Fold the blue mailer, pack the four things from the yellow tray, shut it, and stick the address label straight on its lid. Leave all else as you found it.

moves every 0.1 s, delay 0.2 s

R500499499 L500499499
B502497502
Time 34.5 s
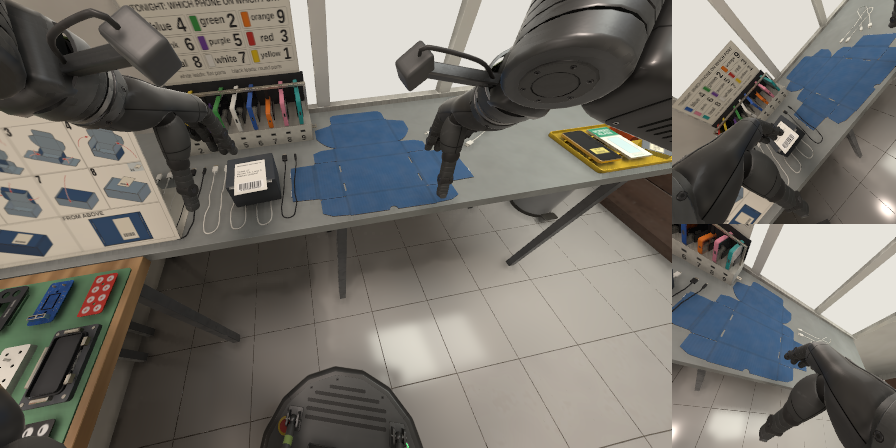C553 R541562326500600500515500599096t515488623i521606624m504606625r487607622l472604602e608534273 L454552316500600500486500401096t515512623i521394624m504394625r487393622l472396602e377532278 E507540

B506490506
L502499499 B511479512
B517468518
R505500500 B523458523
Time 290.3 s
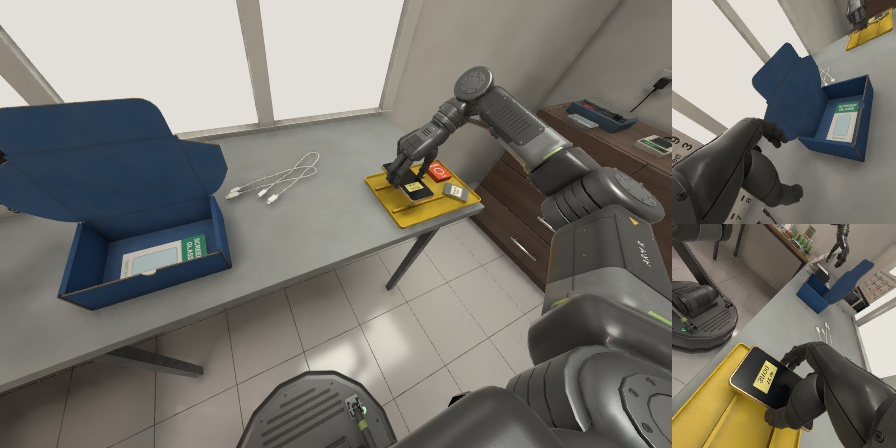C552 R557593363501600500408500460067t515506625i524588626m506588625r490541557l479540552e606555306 L376570288510597524464526410066t515493624i524413625m507413625r490459567l479461560e370550182 E476540

R446483478501523501500r500502499l500501499
R442488480500523501500
R440492481500523501500
R438493482500523501500
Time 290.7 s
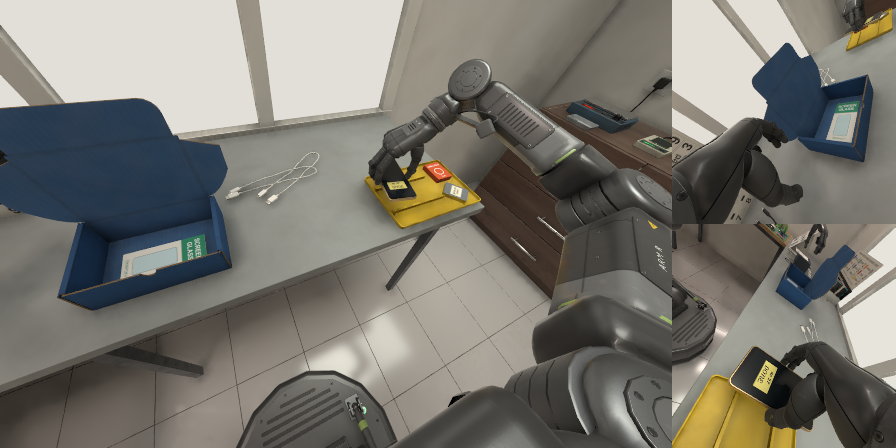C552 R542587357501600500402501482067t515506625i524588626m506588625r490542556l478541551e609553304 L376570288510597524464526410066t515493624i524413625m507413625r490459567l479461560e370550182 E476540

R438493481500523500500
R438493480500523500500e475494519
R438494477500522501500e471492520
R440495475500521501500e467491521
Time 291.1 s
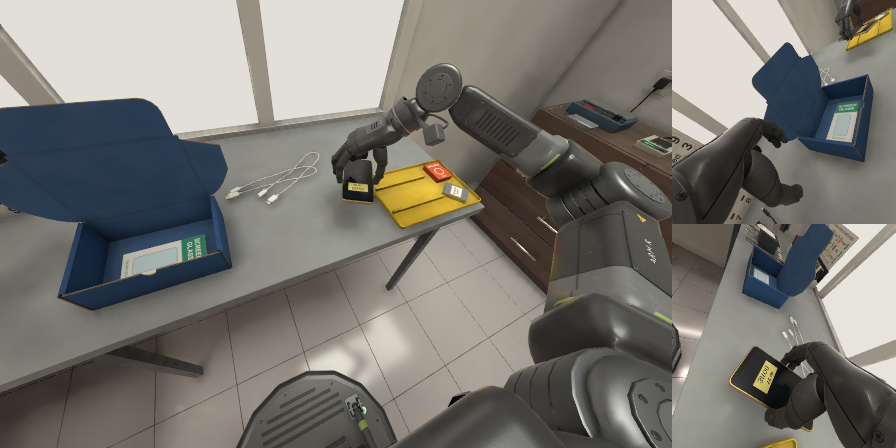C552 R519585351501600500401501511067t515506625i524588626m506588625r490543556l478542551e605552307 L376570288510597524464526410066t515493624i524413625m507413625r490459567l479461560e370550182 E476540

R442496472500521501500e461491522
R443497470500521501500e454492523
R442496469500520501500e448490522
R442497468500520501500
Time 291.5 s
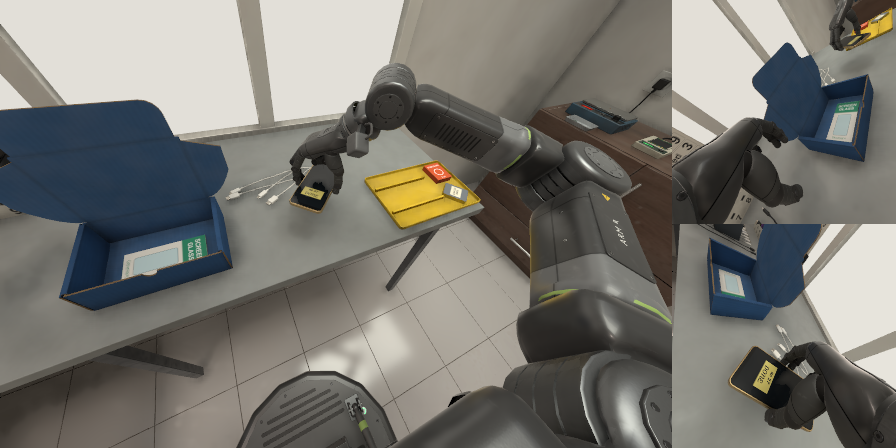C552 R496584343501600500408501538067t515506625i524588626m506588625r490543556l478542551e593550316 L376571288510597524464526410066t515493624i524413625m507413625r490459567l479461560e370550182 E476540

R443497468500520500500
R443497468500520500500
R443497469500520500500e424487507
R442497469500520501500e422487500
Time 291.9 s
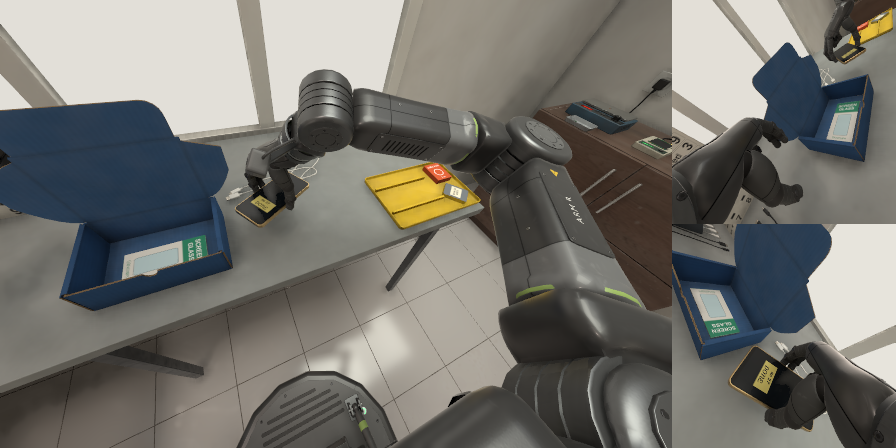C552 R474583332501600500420500560067t515506625i524588626m506588625r490543556l478542551e572546324 L376571288510597524464526410066t515493624i524413625m507413625r490459567l479461560e370550182 E476540

R442497470500520501500e421488493
R442497472500519501500e421491485
R442498473500517500500e424494479
R441502475500516500500e426496472
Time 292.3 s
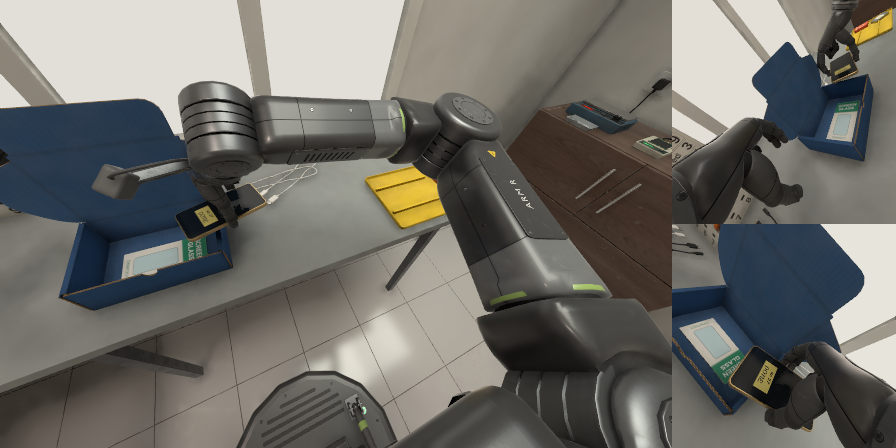C552 R452582321500600500438500578067t515506625i524588626m506588625r490543556l478542551e544541325 L377571288510597524464526410066t515493624i524413625m507413625r490459567l479461560e370550182 E476540

R445510477500515500500e433502469
R459524484501512501500e451511475
R476536491501507501500e470520484
R491544498e487524494
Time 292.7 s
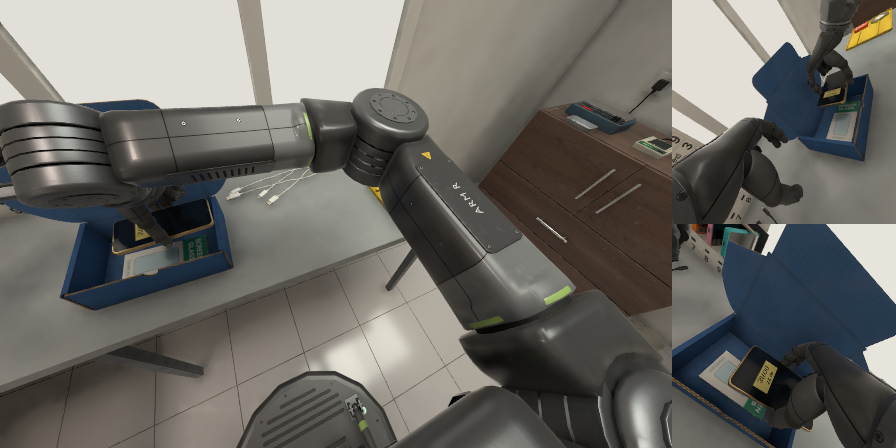C552 R430584313501600499456501590067t515506625i524588626m506588625r490543556l478542551e516540317 L377571288510597524464526410066t515493624i524413625m507413625r490459567l479461560e370550182 E476540

R498542500e495523498
R501534500
R501522499
R501510499
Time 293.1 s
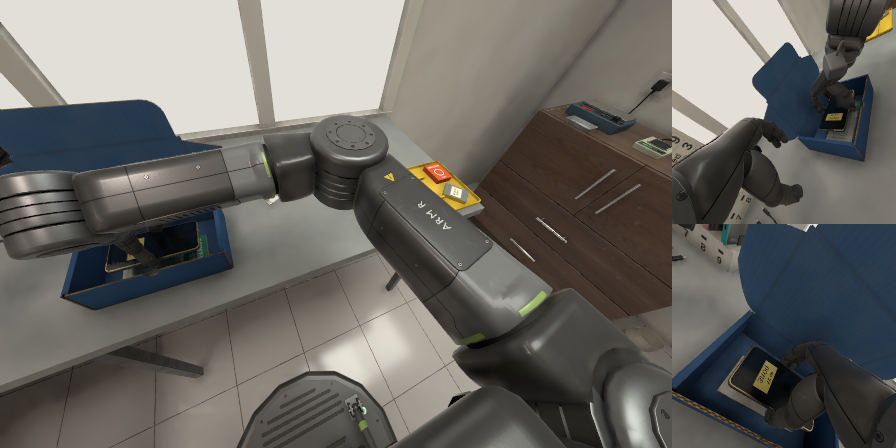C552 R423599311501600500462500592067t515506625i524588626m506588625r490543556l478542551e509548313 L377571289510597524464526410066t515493624i524413625m507413625r490459567l479461560e370550182 E476540

R501504500
R501501500
hold
hold
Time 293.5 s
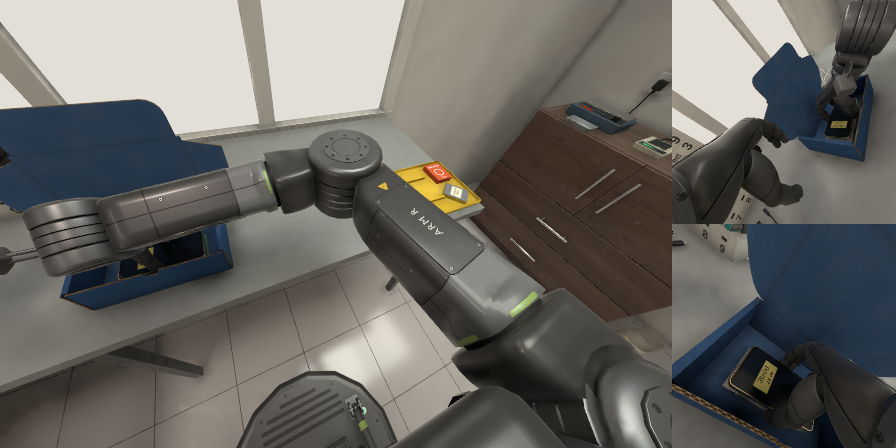C552 R423605311500600500462500592067t515506625i524588626m506588625r490543556l478542551e509551313 L377571288510597524464526410066t515493624i524413625m507413625r490459567l479461560e371550182 E476540

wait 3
R502498500
R503498500
hold
hold
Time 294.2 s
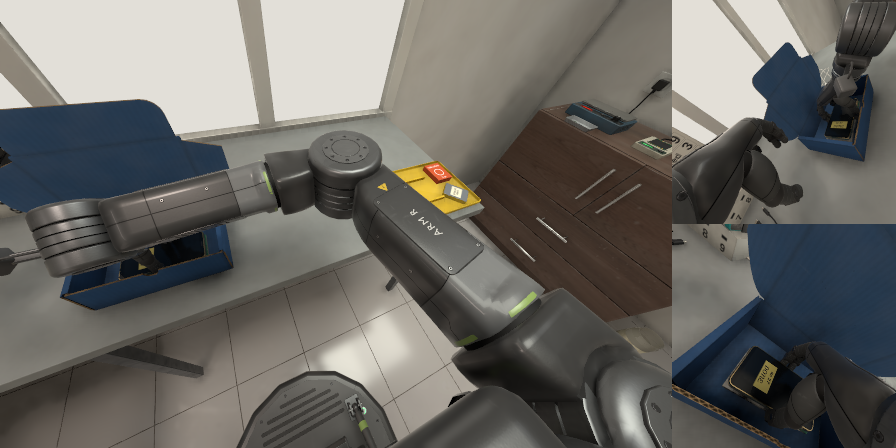C552 R423606311500600500462500592067t515506625i524588626m506588625r490543556l478542551e509552313 L377571288510597524464526410066t515493624i524413625m507413625r490459567l479461560e371550182 E476540

hold
Rt500513499i500495500m499492499
Rt500505500i500498500m500497500
Rt500499500i500501500m500501500
Rt500499500i500501500
Rt500499500i500502500m500502500
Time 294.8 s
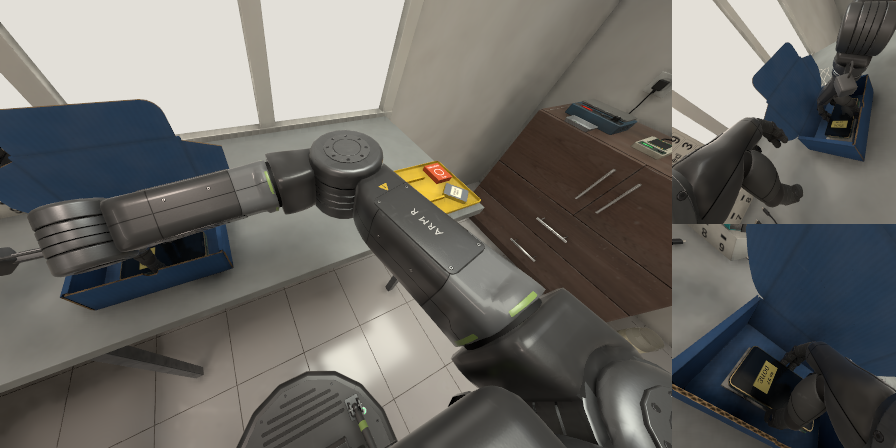C552 R424606311500600500462500592069t515505624i524589626m506588626r490543556l478542551e509552314 L377571288510597524464526410066t515493624i524413625m507413625r490459567l479461560e371550182 E476540

Rt500498500i500503500m500503500
Rt500497500i500503500m500503500
Rm500503500
Rt500498500m500502500r500499502l500499501
Ri500501500r500498506l501498505
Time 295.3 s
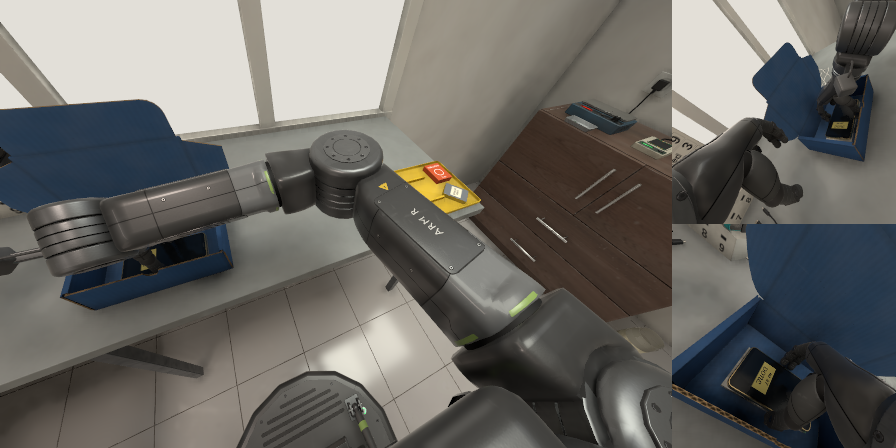C552 R424606311500600500462500592076t515502625i524592626m506592625r490543556l478542551e509551314 L377571288510597524464526410066t515493624i524413625m507413625r490459567l479461560e370550182 E476540

Rt500499500r500498505l500498504
R501498499r500497505l501499506
R501495499r500498503
R501484500r500499503l501500504
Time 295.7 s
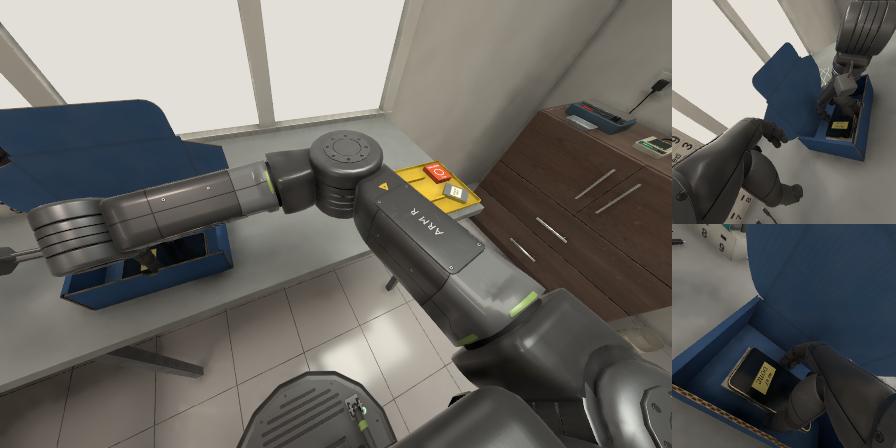C552 R424606311500600500462500592078t515500624i524593626m506593626r490541561l478540555e509551314 L377571288510597524464526410066t515493624i524413625m507413625r490459567l479461560e370550182 E476540

R501470500l500500502
R503455501r500500502e502476500
R509448502r500501501e506471502
R525455508500498500500r500501501e521475511
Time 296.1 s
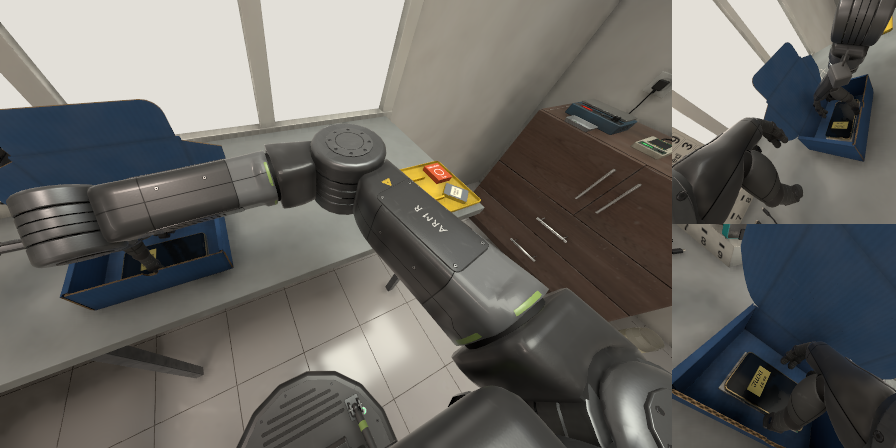C552 R424599311500600500462500592079t515500624i524593626m506593626r490539564l479539559e509549314 L377571288510597524464526410066t515493624i524413625m507413625r490459567l479461560e371550182 E476540

R542468514500495500500r500501501e540485521
R555482520499493500500e555493526
R561489521499493500500e562498525
R563495522500493500500e565502521
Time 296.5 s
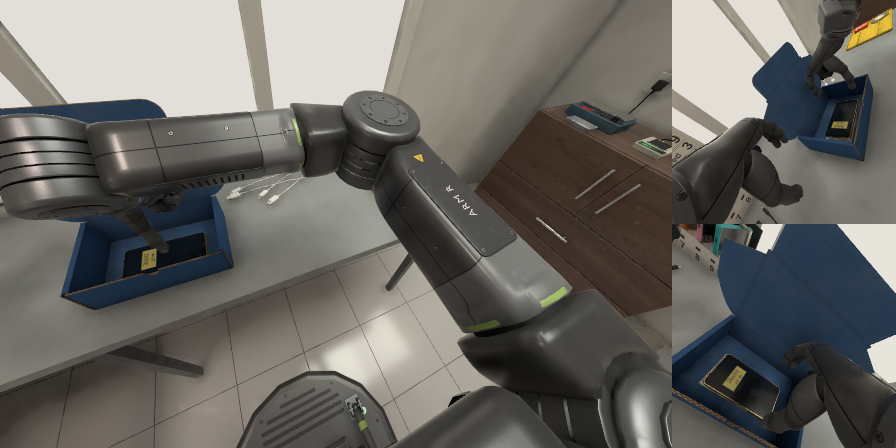C552 R434584314500600500458500591079t515500624i524593626m506594626r490540566l479539559e517540317 L377571288510597524464526410066t515493624i524413625m507413625r490459567l479461560e371550182 E476540

R562498523500494500500e566505516
R561499525500494499500e568506511
R561499525500494499500e569506505
R562500526500494499500e570506499
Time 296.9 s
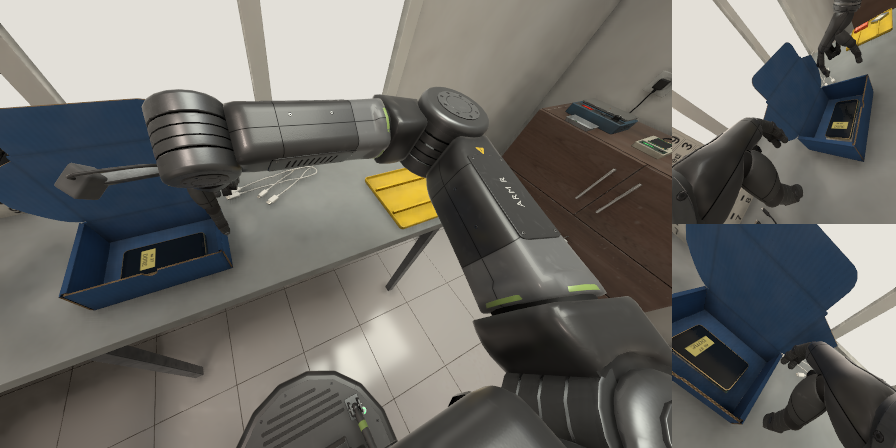C552 R456582322500600500451500587079t515500624i524593626m506594626r490540566l479539559e541540325 L377571288510597524464526410066t515493624i524413625m507413625r490459567l479461560e370550182 E476540

R561500526500494500500
R561500526499494500500
R561500525500494500500
R561500526500494500500
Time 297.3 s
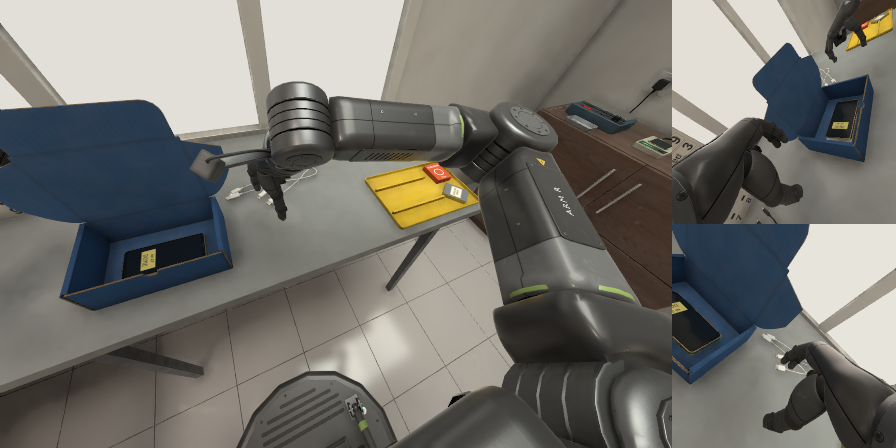C552 R479583331500600500444500583079t515500624i524593626m506594626r490540566l479539559e567543325 L377571288510597524464526410066t515493624i524413625m507413625r490459567l479461560e370550182 E476540

R561500526500494500500e562506472
R562500526500494500500e558504468
R561500526500494500500
R561500526500494500500
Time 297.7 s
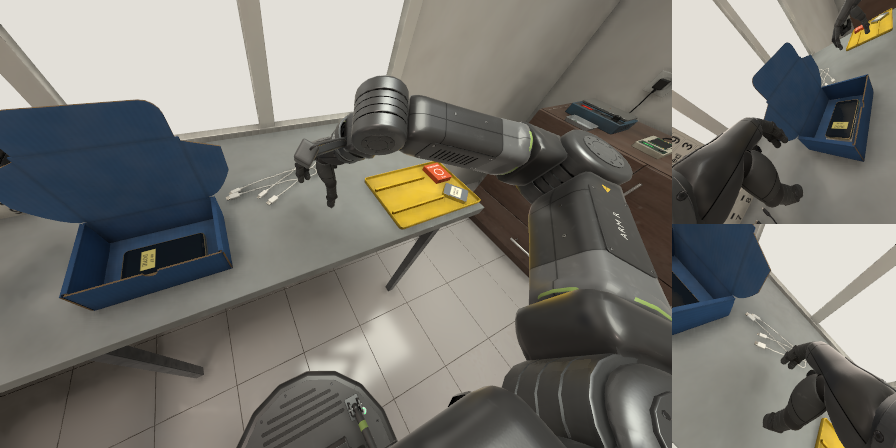C552 R501583341500600500438500578079t515500624i524593626m506594626r490540566l479539559e592547316 L376571288510597524464526410066t515493624i524413625m507413625r490459567l479461560e370550182 E476540

R561500525500494500500
R562500523500494500500
R563501521500494500500
R563502518500493500500
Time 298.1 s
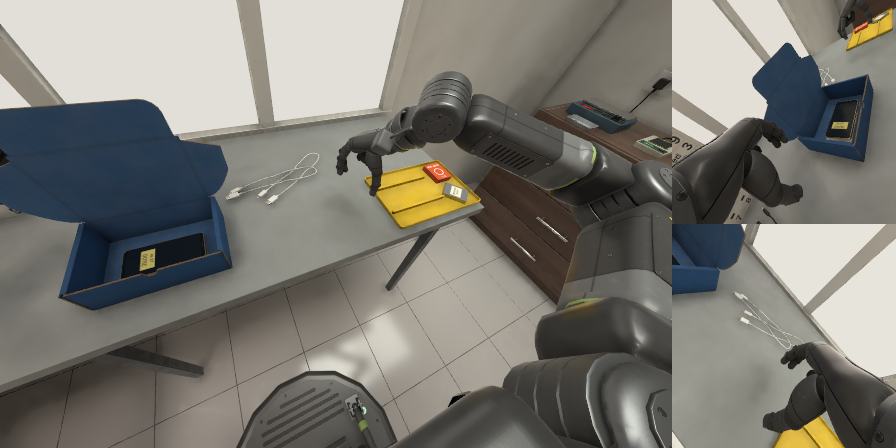C552 R524583350500600500432500573079t515500624i524593626m506594626r490540566l479539559e610548303 L376571288510597524464526410066t515493624i524413625m507413625r490459567l479461560e370550182 E476540

R564503516500493499500
R565503514500493499500
R565503514501493500500
R565503514501492500500
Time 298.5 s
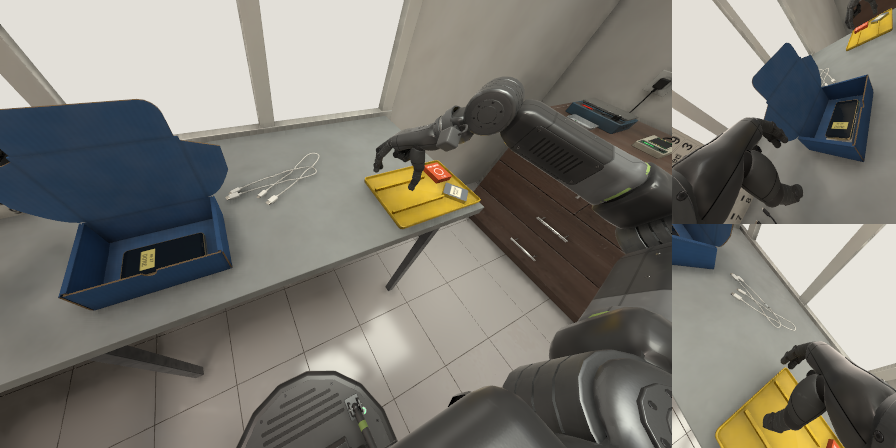C552 R547584356500600500426500567079t515500624i524593626m506594626r490540566l479539559e621550290 L376571288510597524464526410066t515493624i524413625m507413625r490459567l479461560e370550182 E476540

R564503514500492500500
R564503514500493499500
R564504514500493499500
R560511515500492499500
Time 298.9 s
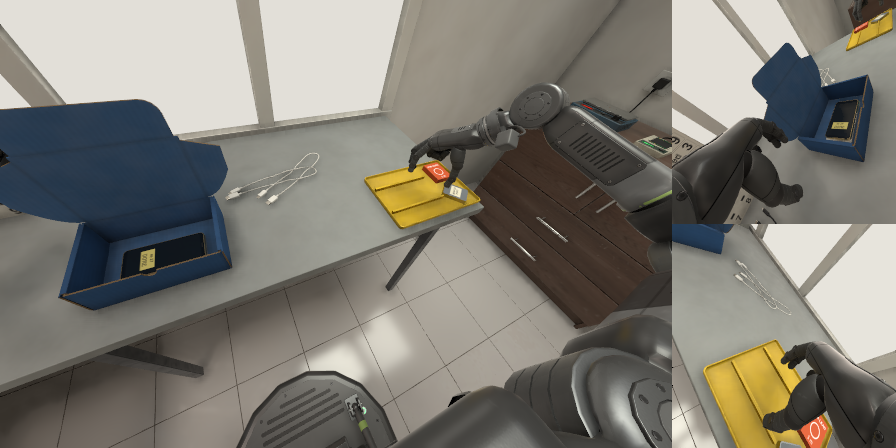C552 R571586361499600500420500560079t515500624i524593626m506594626r490540566l479539559e626550281 L376571288510597524464526410066t515493624i524413625m507413625r490459567l479461560e369550182 E476540

R555519515500492500500
R544531516500492500500
R534536515501493499500
R519528510501495499500
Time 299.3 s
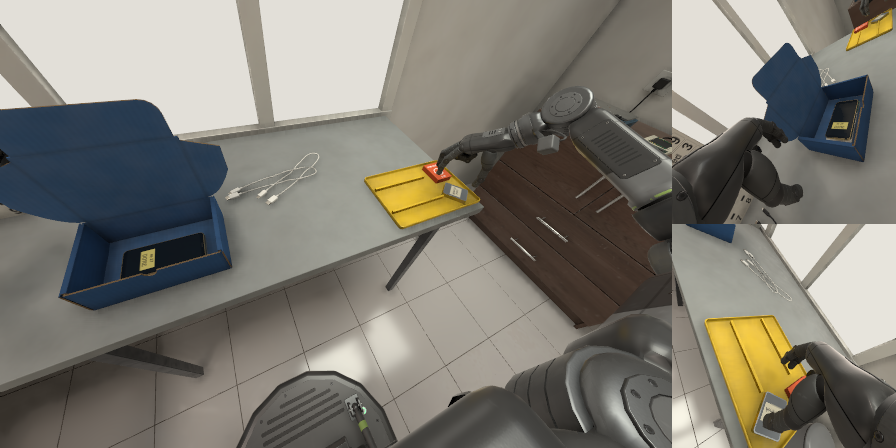C552 R593591366499600499414500552079t515500624i524593626m506594626r490540566l479539559e626550281 L376571288510597524464526410066t515493624i524413625m507413625r490459567l479461560e369550182 E476540

R509514505501497499500
R502503501
hold
hold
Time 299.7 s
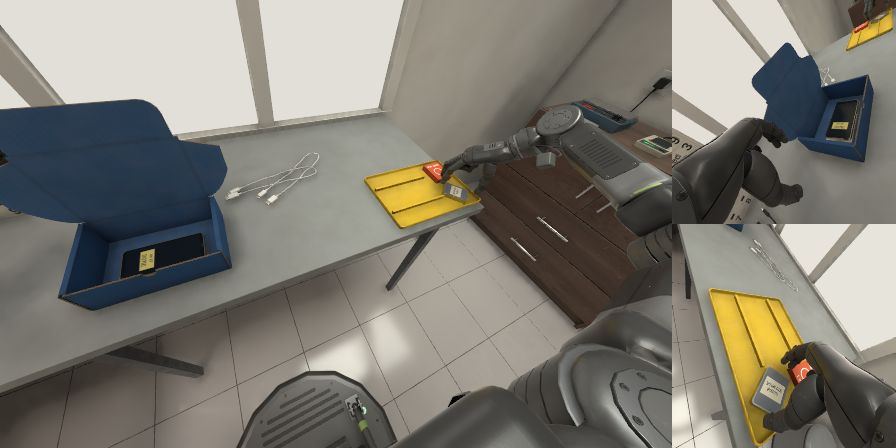C552 R600601370500600500411500546079t515500624i524593626m506594626r490540566l479539559e624552285 L376571288510597524464526410066t515493624i524413625m507413625r490459567l479461560e369550182 E476540

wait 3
R499498498
hold
hold
R500499499
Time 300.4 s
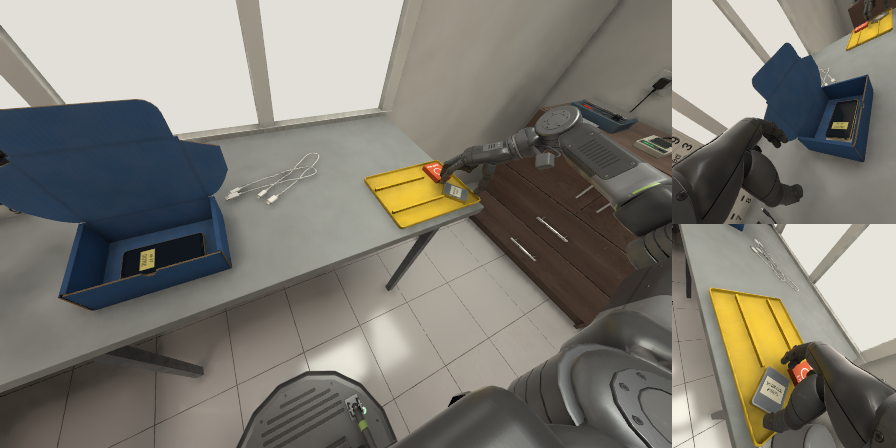C552 R600601370500600500411500546079t515500624i524593626m506594626r490540566l479539559e624552285 L376571288510597524464526410066t515493624i524413625m507413625r490459567l479461560e369550182 E476540

hold
R500501499
R500508499
R500516500
R500517500
R500512500
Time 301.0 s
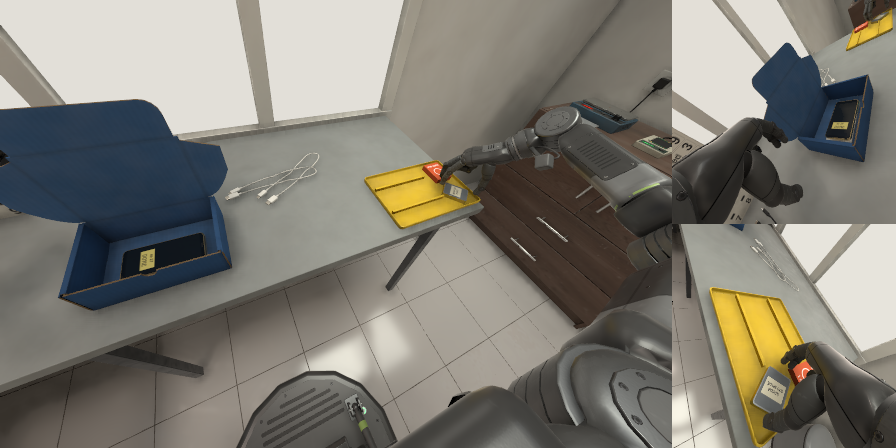C552 R600602370500600500411500546079t515500624i524593626m506594626r490540566l479539559e624552285 L376571288510597524464526410066t515493624i524413625m507413625r490459567l479461560e369550182 E476540

R500505499
hold
hold
Rt500502500i500499500m500497500
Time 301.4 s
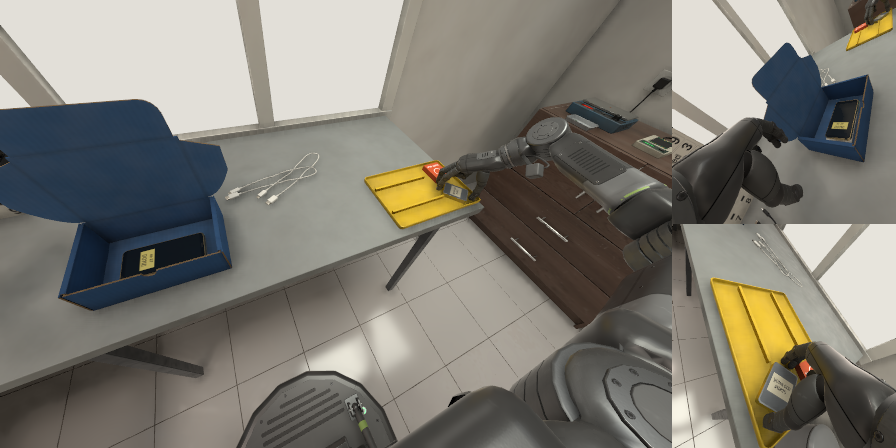C552 R600607370500600500411500546079t515500624i524593626m506594626r490540566l479539559e623552285 L376571288510597524464526410066t515493624i524413625m507413625r490459567l479461560e369550182 E476540

Rt500505500i500497500m500495500
hold
Rt500504500i500497500m500495500
Rt500504500i500497500m500495500
Rt500504500i500496500m500495500
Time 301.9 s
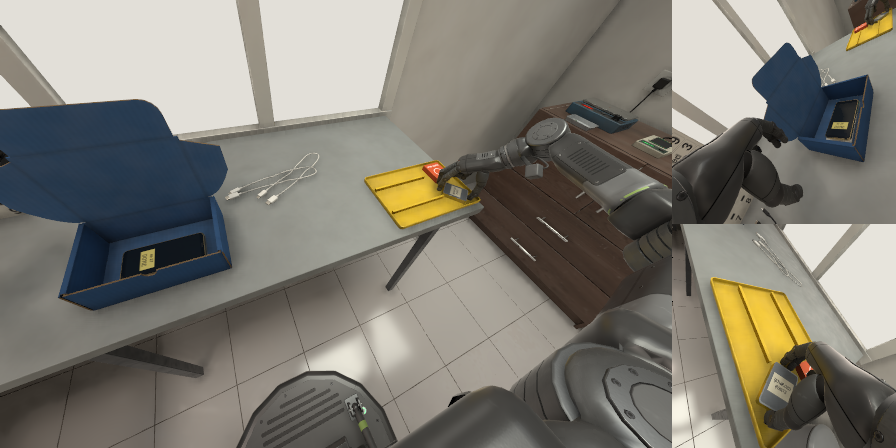C552 R600607370500600500411500546071t515504624i524591626m506589625r490540566l479539559e623552285 L376571288510597524464526410066t515493624i524413625m507413625r490459567l479461560e369550182 E476540

Rt500501500m500499500
Rt500499500i500496500
hold
Ri500496500
Rt500505500i499500500m500498500
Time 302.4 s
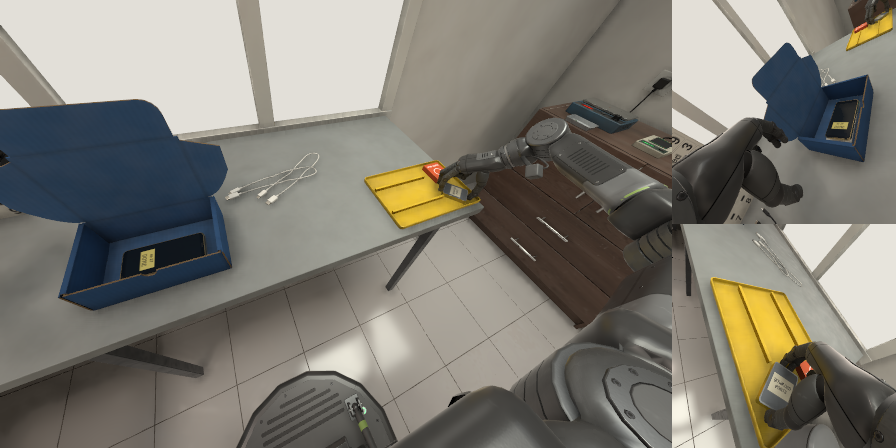C552 R600607370500600500411500546067t515505624i524586626m506586626r490540566l479539559e623552285 L376571288510597524464526410066t515493624i524413625m507413625r490459567l479461560e369550182 E476540

Rt500510500i500499500m500496499r500500498l500500498
R500497499t501514500i500497500m500494499r500500497l501500497
R500490499i500495500
R500481499i499494500m500493499r500500497l501501498
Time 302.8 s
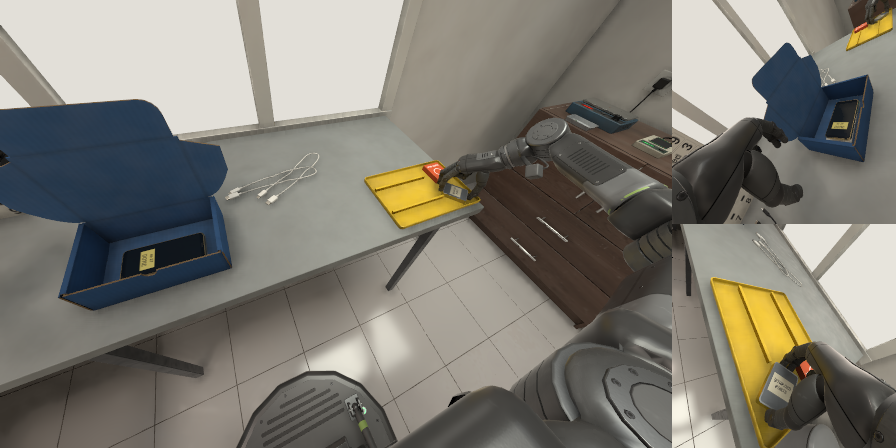C552 R600607370500600500411500546065t515506624i524586626m506586625r490540565l478539558e623552285 L376571288510597524464526410066t515493624i524413625m507413625r490459567l479461560e369550182 E476540

R500469499r500500497l500500498
R500463499l500500498
R500471498t500512500r500500497l500500498
hold
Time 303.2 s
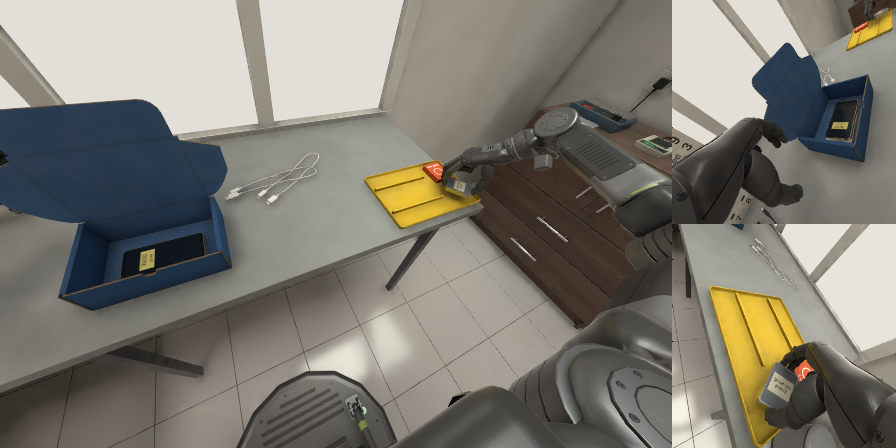C552 R600600370500600500411500546064t516507625i523586626m506585625r490540561l479540555e624552285 L376571288510597524464526410066t515493624i524413625m507413625r490459567l479461560e369550182 E476540

Rr500501497l500501498
hold
hold
R484487492500502500500r499501498l500501498
R467476484500504500500
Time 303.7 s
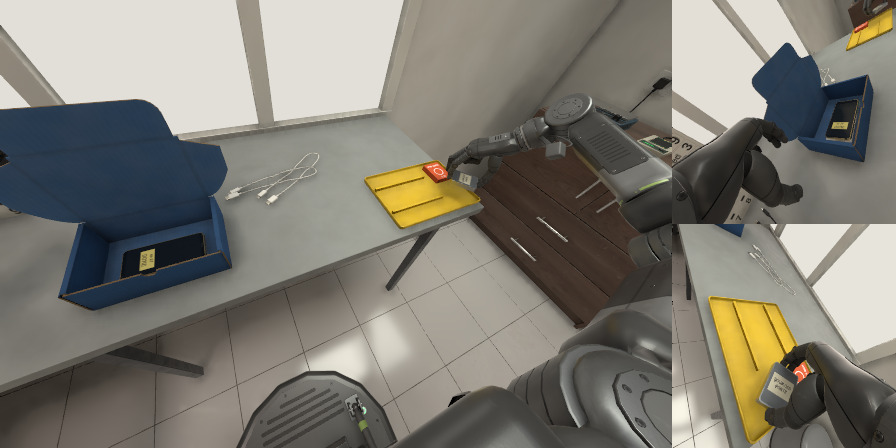C552 R600595370500600500411500546064t515507625i523586626m506585625r491541558l479541552e624551285 L376571288510597524464526410066t515493624i524413625m507413625r490459567l479461560e369550182 E476540

R450473479500506500500
R444481479500506500500r500502499
R439489482500506500500
R437493484500506501500
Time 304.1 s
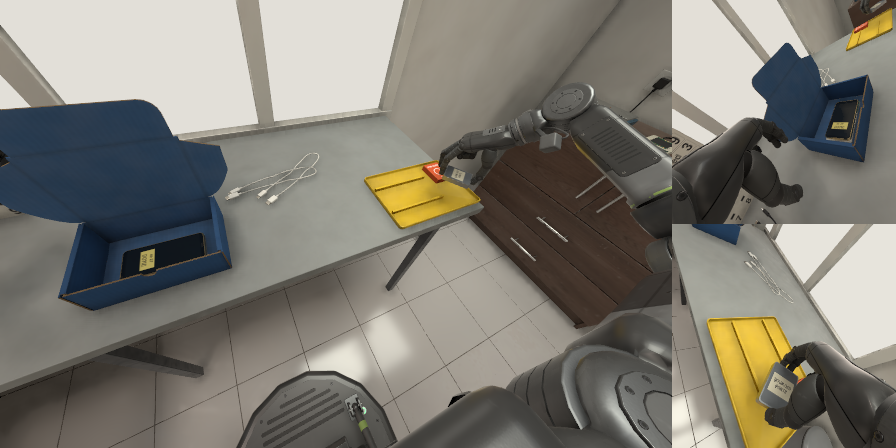C552 R588588365501600500414500551064t515507625i523586626m506585625r490542556l478542551e625550281 L376571288510597524464526410066t515493624i524413625m507413625r490459567l479461560e369550182 E476540

R436494485500506501500
R436495485500506501500
R436495485500506500500
R437495484500506500500e484502525
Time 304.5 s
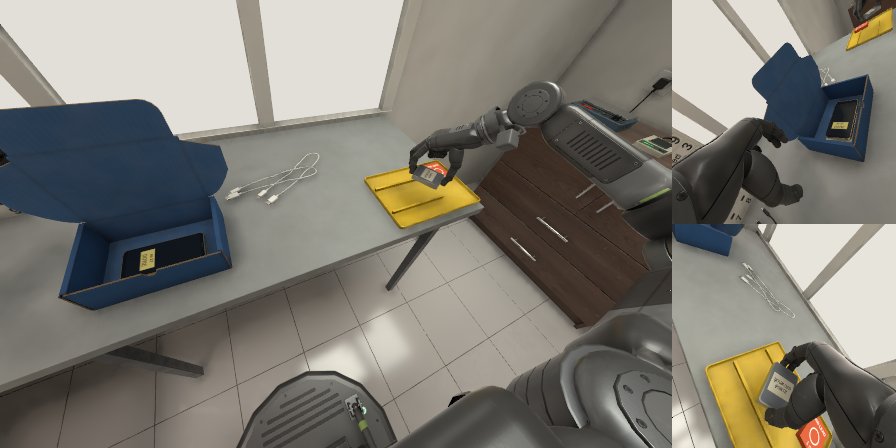C552 R564585360500600500418500558064t515507625i523586626m506585625r490543556l478542551e625550282 L376571288510597524464526410066t515493624i524413625m507413625r490459567l479461560e369550182 E476540

R436495484500505501500e481500528
R436495483500505501500
R437496481500505501500
R439496478500506500500
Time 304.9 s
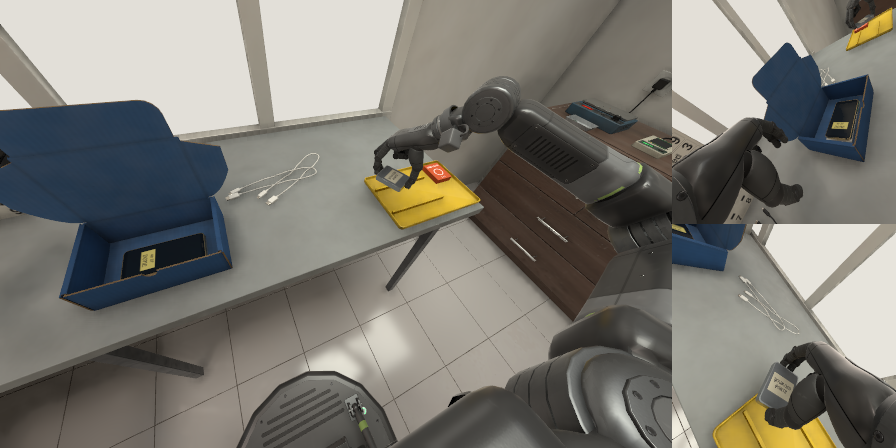C552 R540584355500600500422500563064t515507625i523586626m506585625r490543556l478542551e620551291 L376571288510597524464526410066t515493624i524413625m507413625r490459567l479461560e370550182 E476540

R439497475500505500500
R440497474500505501500t499512499i500494499
R440498473500505501500e455498534
R441498473500505500500e451495533
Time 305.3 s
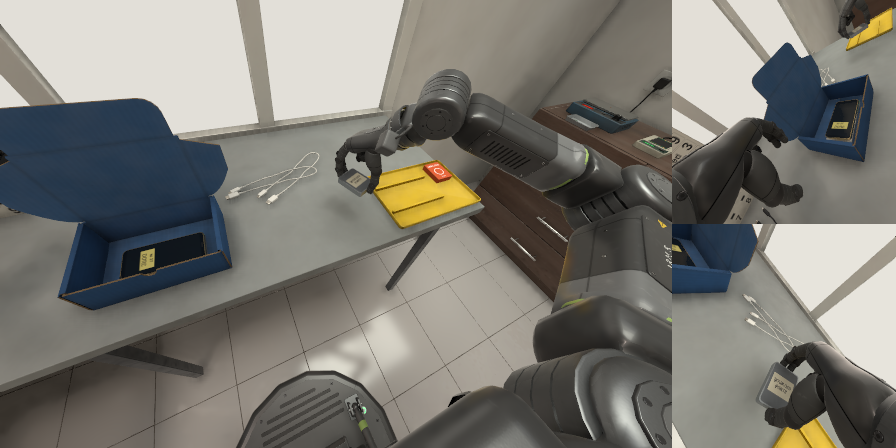C552 R517583347501600500427500568064t515507625i523586626m506585625r490543556l478542551e609551304 L376570288510597524464526410066t515493624i524413625m507413625r490459567l479461560e370550182 E476540

R441498473500504500500e445494531
R441498473500504500500e441497529
R441498473500505501500e437494524
R441498473500505500500
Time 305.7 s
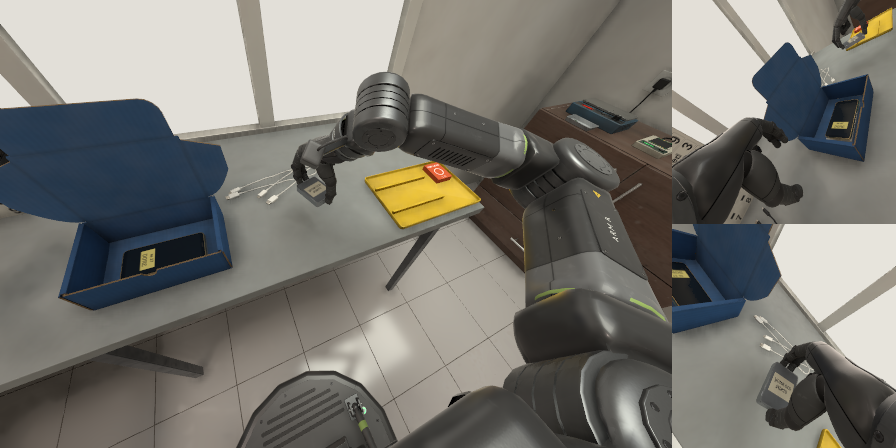C552 R495583338501600500431500572064t514507624i524585625m506585625r490543556l478542551e592550316 L376571288510597524464526410066t515493624i524413625m507413625r490459567l479461560e370550182 E476540

R441497474500505501500
R440498473500504501500
R441499473500504501500t502512500
R442498473500504500500e430492498
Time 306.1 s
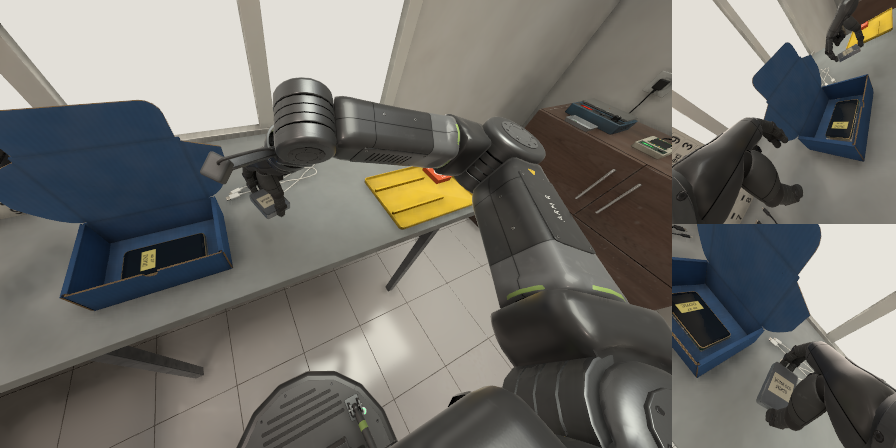C552 R472583329500600500435500576064t514507624i524585625m506585625r490543556l478542551e568548325 L376571288510597524464526410066t515493624i524413625m507413625r490459567l479461560e370550182 E476540

R442498474500504500500e431491493
R441498474500504500500e431491487
R440498474500504501500
R441498475501504501500
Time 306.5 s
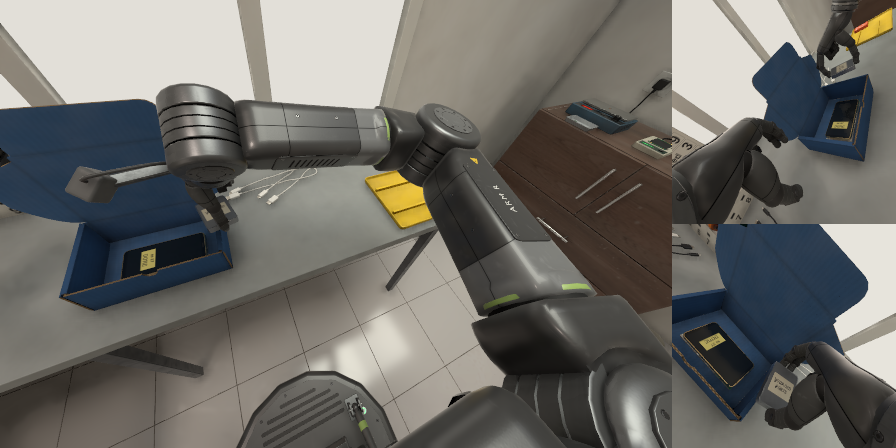C552 R449582320501600500440501580064t515507624i524585625m506585625r490543556l478542551e542546326 L377571288510597524464526410066t515493624i524413625m507413625r490459567l479461560e370550182 E476540

R441500474501504501500e438489472
R443504476500504500500e443485468
R452516481500503501500e453494471
R466530487500502501500
